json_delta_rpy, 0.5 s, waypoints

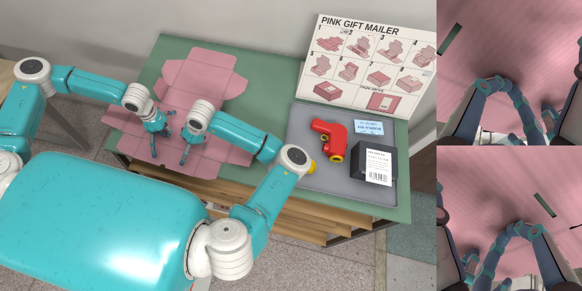R 384 -44 834, 1 27 -96, -100 2 -1, 126, tips 0 -94 110, 5 0 121, 0 92 112, -6 0 122. L 385 52 833, 0 -26 -97, 100 -2 1, 126, tips 0 95 109, 4 0 120, 0 -92 111, -5 0 122. Base. Camera -16 -289 1723, 42 15 -90, 29 -96 -2

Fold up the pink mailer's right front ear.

{"right": {"position": {"x": -35.4, "y": -21.2, "z": 40.0}, "rotation": {"roll": 9.8, "pitch": 0.3, "yaw": 1.5}, "grip": 0.66, "thumb": {"thumb_x": 0.0, "thumb_y": 50.6, "thumb_z": 13.2}, "index": {"index_x": 25.5, "index_y": 0.0, "index_z": 1.4}, "middle": {"middle_x": 0.0, "middle_y": -42.4, "middle_z": 11.0}, "ring": {"ring_x": -23.5, "ring_y": 0.0, "ring_z": 0.9}}, "left": {"position": {"x": -0.6, "y": -0.7, "z": -7.1}, "rotation": {"roll": -0.7, "pitch": 0.2, "yaw": 0.1}, "thumb": {"thumb_x": 0.0, "thumb_y": -0.4, "thumb_z": 0.1}, "index": {"index_x": 13.4, "index_y": 0.0, "index_z": 6.5}, "middle": {"middle_x": 0.0, "middle_y": -0.3, "middle_z": 0.6}, "ring": {"ring_x": 2.1, "ring_y": 0.0, "ring_z": -1.1}}, "base": {"forward": 0.1, "left": 0.0, "turn_left": 0.0}}
